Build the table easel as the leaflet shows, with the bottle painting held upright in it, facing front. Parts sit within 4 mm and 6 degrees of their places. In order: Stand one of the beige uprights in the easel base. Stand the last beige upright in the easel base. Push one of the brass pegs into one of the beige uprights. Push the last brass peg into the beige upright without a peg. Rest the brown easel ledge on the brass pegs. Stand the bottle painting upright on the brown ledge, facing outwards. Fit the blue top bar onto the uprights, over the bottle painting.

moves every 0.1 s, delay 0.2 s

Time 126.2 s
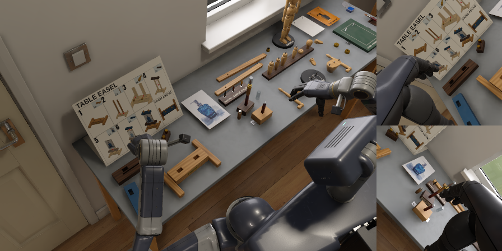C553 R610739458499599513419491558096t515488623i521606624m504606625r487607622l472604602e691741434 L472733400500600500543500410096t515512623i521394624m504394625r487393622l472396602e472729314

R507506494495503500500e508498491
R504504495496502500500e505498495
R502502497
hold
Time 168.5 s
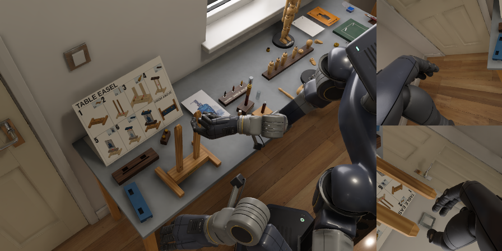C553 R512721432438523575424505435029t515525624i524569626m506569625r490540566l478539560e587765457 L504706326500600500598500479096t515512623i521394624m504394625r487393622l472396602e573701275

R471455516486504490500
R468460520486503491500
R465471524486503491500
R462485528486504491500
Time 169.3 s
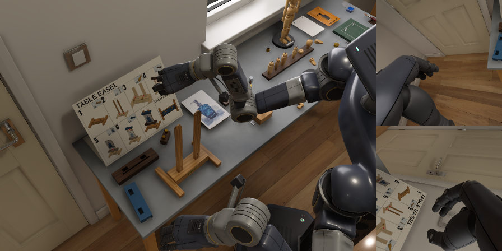C553 R483700448461569560418504443029t515525624i524569626m506569625r490540566l478539560e550729450 L504706326500600500598500479096t515512623i521394624m504394625r487393622l472396602e573701275

R488546522486504493500e510517512
R493549519485504493500
R496551518485504493500
R497551516485504493500
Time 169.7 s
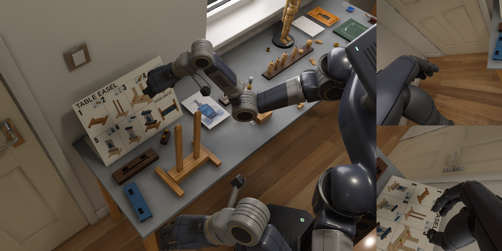C553 R475719458474585545415502447029t515525624i524569626m506569625r490540566l478539560e553734455 L504706326500600500598500479096t515512623i521394624m504394625r487393622l472396602e573701275

R498551514485504493500
R500551513485504493500
R501552512486504493500
R501552511486503494500
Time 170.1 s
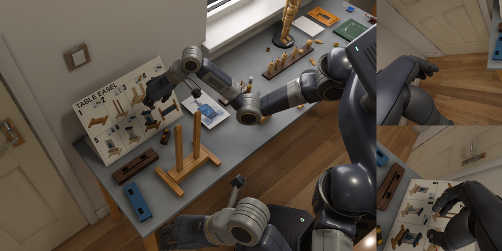C553 R474742463487596525412501452029t515525624i524569626m506569625r490540566l478539560e558741457 L504706326500600500598500479096t515512623i521394624m504394625r487393622l472396602e573701275

R502552509489503495500
R503552508493502497500
R503550506496501499500
R503547504
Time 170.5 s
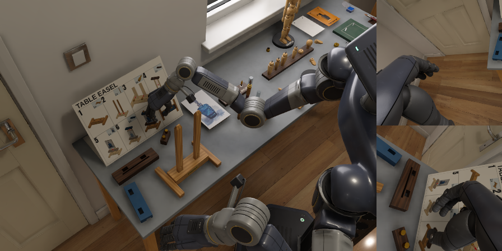C553 R475766467497600507410501456029t515525624i524569626m506569625r490540566l478539560e563747458 L504706326500600500598500479096t515512623i521394624m504394625r487393622l472396602e573701275

R503540503
R503532502
R502523501
R501515501
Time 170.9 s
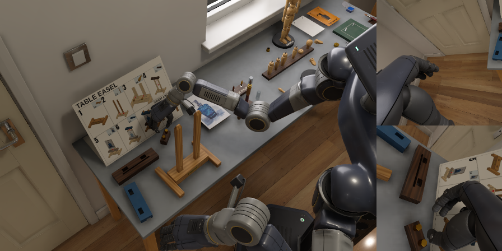C553 R475786468498600505410500457029t515525624i524569626m506569625r490540566l478539560e569753458 L504706326500600500598500479096t515512623i521394624m504394625r487393622l472396602e573701275

R501507501
hold
hold
hold
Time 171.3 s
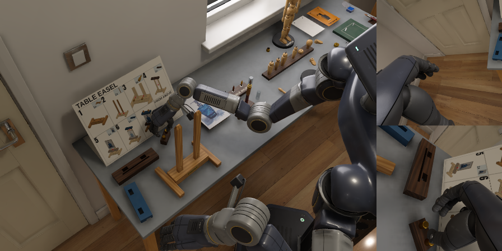C553 R475792468498600505410500457029t515525624i524569626m506569625r490540566l478539560e571754458 L504706326500600500598500479096t515512623i521394624m504394625r487393622l472396602e573701275

hold
R502503501
R502507501
R502513501
R501517501t500505500i500495500m500496500
R501517501i500494500
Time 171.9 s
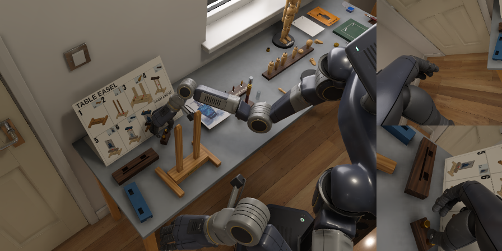C553 R476793469498600505410500457029t515525624i524569626m506569625r490540566l478539560e571755458 L504706326500600500598500479096t515512623i521394624m504394625r487393622l472396602e573701275

R501513500t500505500i500494500m500495500
R501508500t500504500i500494500m500495500
R501504500t500504500i500494500m500495500
Rt500504500i500493499m500495500
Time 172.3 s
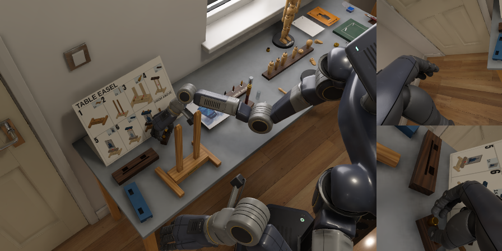C553 R476801469498600505410500457020t515529624i524563626m506565625r490540566l478539560e572755458 L504706326500600500598500479096t515512623i521394624m504394625r487393622l472396602e573701275

Rt500504500i500493499m500495500
Rt500502500i500496500m500495500
Rt500499500i499500500m500495500
Rm500495500
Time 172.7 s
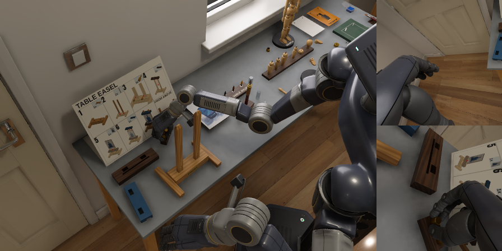C553 R476802469498600505410500457009t515533625i524556626m506559625r490540566l478539560e572756458 L504706326500600500598500479096t515512623i521394624m504394625r487393622l472396602e573701275

Rt501506498i499496499m500499499
Rt501512497i499493498m500499498r500500497l501500498
Rt501514497i499493498m500498498
R502497501t501512497r500500497l501500497
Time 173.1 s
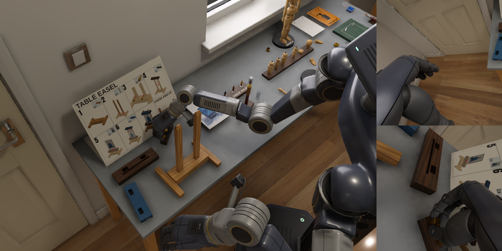C553 R476802469498600505410500457008t515532625i524556626m506555626r490540566l478539560e572756458 L504706326500600500598500479096t515512623i521394624m504394625r487393622l472396602e573701275

R501493501m499496498r500500497
R501487501i498492497r500500497l501500497
R501481500r500500497
R501481500
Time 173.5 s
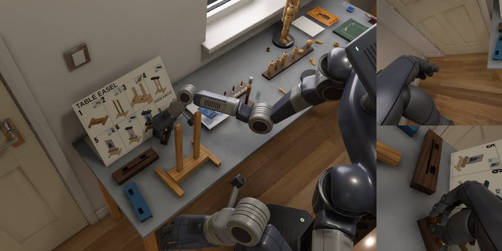C553 R476801469498600505410500457006t514535624i524555626m506556625r490540562l479539557e572756458 L504706326500600500598500479096t515512623i521394624m504394625r487393622l472396602e573701275

R501485500m500496498r500500497l500500498
R501492501t502511496l500500498
R501497501l500501498
Rt502512496i498492497r499501499
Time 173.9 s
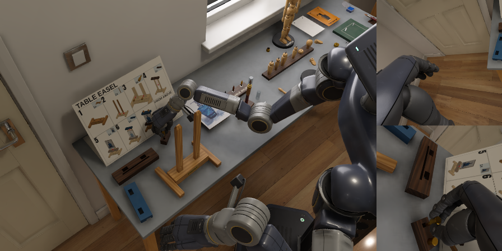C553 R476793468498600505410500457005t514535624i524555626m506556625r491540559l479539554e571755458 L504706326500600500598500479096t515512623i521394624m504394625r487393622l472396602e573701275

Rl500501499
R501498501m500495498r500501499l500501499
R501493500i498491497r500501499l500501499
R501485499t502513496r500501499
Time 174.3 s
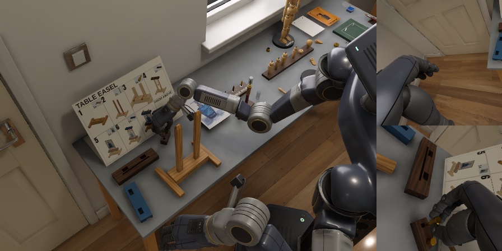C553 R476793469498600505410500457005t514535624i524555626m506556625r490541557l479540552e571755458 L504706326500600500598500479096t515512623i521394624m504394625r487393622l472396602e573701275

R499473497r500502499l500501499
R498462495
R496454492t503514496
R495450489r499501500e481482497
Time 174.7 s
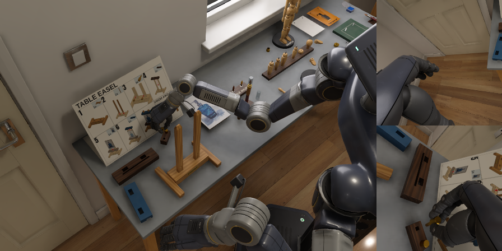C553 R475784468498600505410500457005t514535624i525555626m506555625r490542556l478542551e570754458 L504706326500600500598500479096t515512623i521394624m504394625r487393622l472396602e573701275

R494449486e480480495
R493451483
R494453481
R494455479502500499500
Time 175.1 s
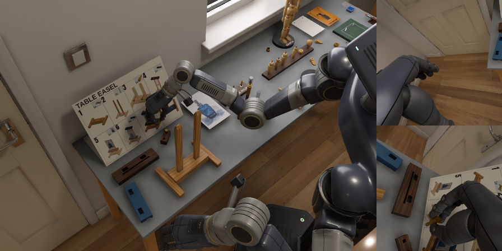C553 R472762462498600505410500457005t514536624i525555626m506556625r490543556l478542551e563747457 L504706326500600500598500479096t515512623i521394624m504394625r487393622l472396602e573701275

R495460477506500497500
R497466476510501495500i497490496
R499471476513501495500
R500476477516501495500
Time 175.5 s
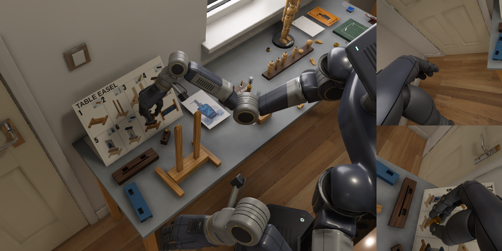C553 R469744452501599512410506457005t514536624i525555626m506556625r490543556l478542551e554737454 L504706326500600500598500479096t515512623i521394624m504394625r487393622l472396602e573701275

R501480476517501495500
R503483475518501496500
R505487474518500498500
R507491473518499499500
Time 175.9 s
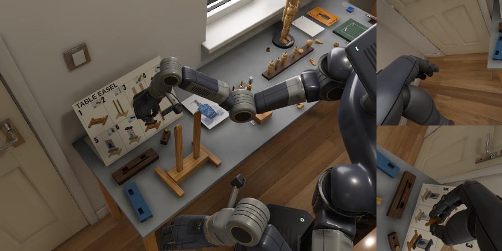C553 R469734442509593535410523462005t514535624i524555626m506555625r490543556l478542551e548726448 L504706326500600500598500479096t515512623i521394624m504394625r487393622l472396602e573701275

R510495473518498499500
R513499473517497500500
R515504473517496502500
R516509474517496503500
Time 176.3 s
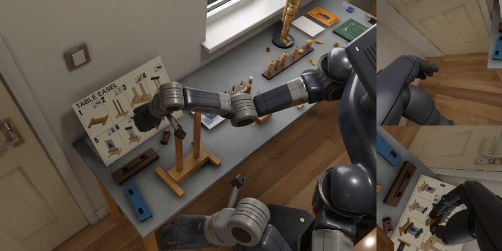C553 R473730431509579560411534469005t514535624i524555626m506555625r490543556l478542551e547721439 L504706326500600500598500479096t515512623i521394624m504394625r487393622l472396602e573701275

R518513477517495503500
R519516479516494504500
R519519481515492505500
R519521483515492506500
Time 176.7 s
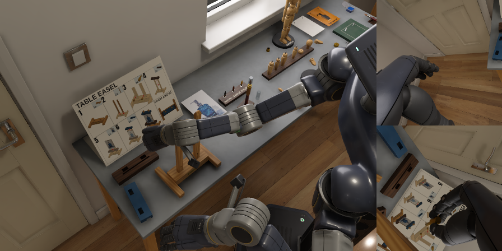C553 R479734420500561579412537472005t514535624i524555626m506555625r490543556l478542551e551726433 L504706326500600500598500479096t515512623i521394624m504394625r487393622l472396602e573701275

R520522485514491507500
R520523487513490507500
R519524489512489507500
R519525490511488508500
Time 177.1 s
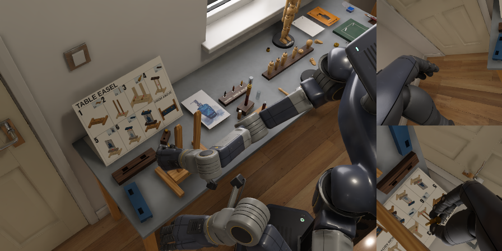C553 R487743413483541589412535468005t514535624i524555626m506555625r490543556l478542551e557738433 L504706326500600500598500479096t515512623i521394624m504394625r487393622l472396602e573701275

R519526492510488508500
R519526493509487508500
R518527495507486509500
R518528496506486509500
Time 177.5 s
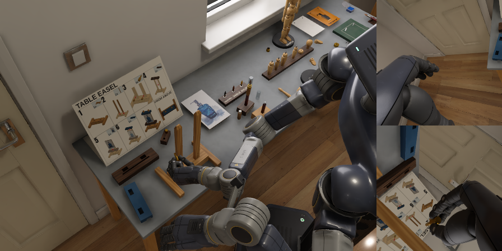C553 R494753408463523590415530457005t514535624i524555626m506555625r490543556l478542551e566750439 L504706326500600500598500479096t515512623i521394624m504394625r487393622l472396602e573701275

R518527498506486508500
R517527499505485508500
R516529501504486508500
R515531503503487507500
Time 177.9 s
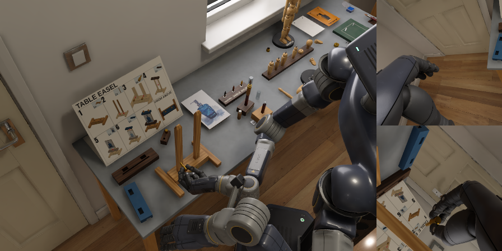C553 R501765406441509580423524441005t514535624i524555626m506555625r490543556l478542551e579761449 L504706326500600500598500479096t515512623i521394624m504394625r487393622l472396602e573701275

R514535505502491504500
R512540509501495502500
R506539515
R500533520
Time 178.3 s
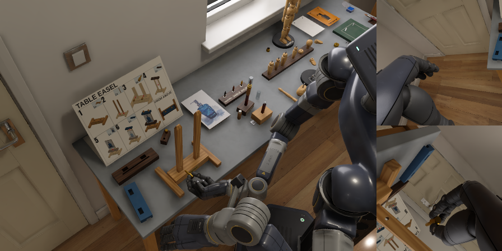C553 R506780407428500570432520430005t514535624i524555626m506555625r490543556l478542551e596768457 L504706326500600500598500479096t515512623i521394624m504394625r487393622l472396602e573701275

R494523521
R491513520e503500506
R492506515500500500500
R495502509
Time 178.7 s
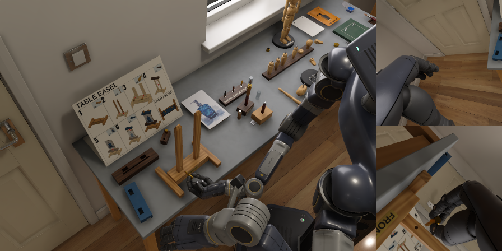C553 R505793415428500569432520429005t514535624i524555626m506555625r490543556l478542551e605770459 L504706326500600500598500479096t515512623i521394624m504394625r487393622l472396602e573701275

R499500504
R501500502
hold
R501499501
